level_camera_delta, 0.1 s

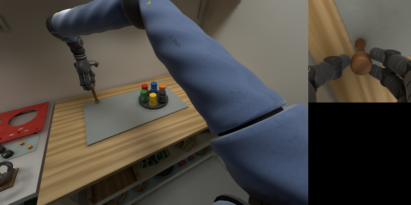R -410 425 679, 0 100 -1, 5 -1 -100, 28, tips 0 -26 177, 15 25 178, -15 25 178. Base. Camera 1434, 0 64 77, 100 0 0

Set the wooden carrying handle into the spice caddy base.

R499500500500500500488t500511496i500491497m500491497 B500500500
